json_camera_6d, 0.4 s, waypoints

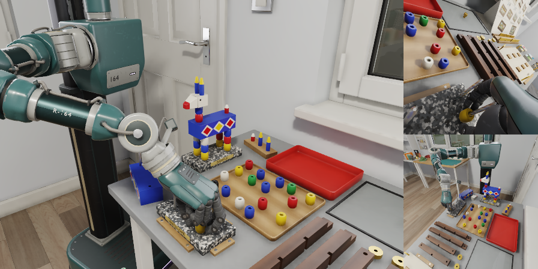R -4 177 613, 2 91 41, 95 10 -28, 26, tips 15 27 124, 24 67 125, 7 68 125, -10 41 59, -22 41 53. Camera 457, -1 -91 -41
{"arm": {"position": [-0.004, 0.177, 0.613], "rotation": [0.300, -0.398, 0.867, 0.954, 0.102, -0.283], "gripper": 0.026, "thumb": [0.015, 0.027, 0.124], "index": [0.024, 0.067, 0.125], "middle": [0.007, 0.068, 0.125], "ring": [-0.010, 0.041, 0.059], "little": [-0.022, 0.041, 0.053]}}

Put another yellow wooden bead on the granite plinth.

{"arm": {"position": [0.006, 0.095, 0.587], "rotation": [0.272, -0.404, 0.874, 0.962, 0.091, -0.257], "gripper": 0.027, "thumb": [0.015, 0.026, 0.124], "index": [0.024, 0.068, 0.125], "middle": [0.007, 0.067, 0.125], "ring": [-0.010, 0.041, 0.064], "little": [-0.021, 0.039, 0.059]}}
